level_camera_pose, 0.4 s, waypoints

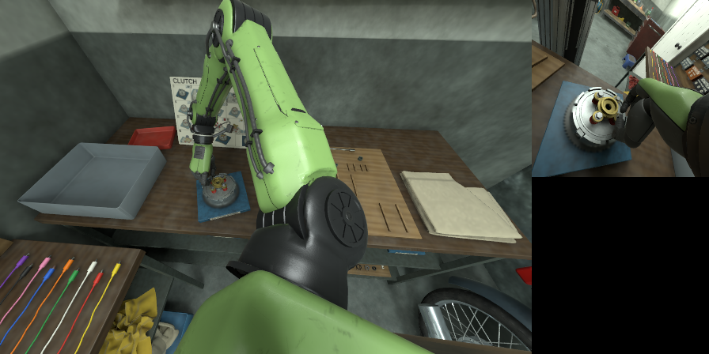R -202 517 394, -1 100 2, -19 2 -98, 5, tips 18 33 106, 18 62 108, 6 44 74, -10 40 66. Base. Head -66 52. Camera 611, 0 79 61, 100 0 0
R450629349499600502481502402005t500500500i500500500m500500500r500500500 B500500500 E500500

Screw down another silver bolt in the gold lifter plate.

R450629348500600499503499400005
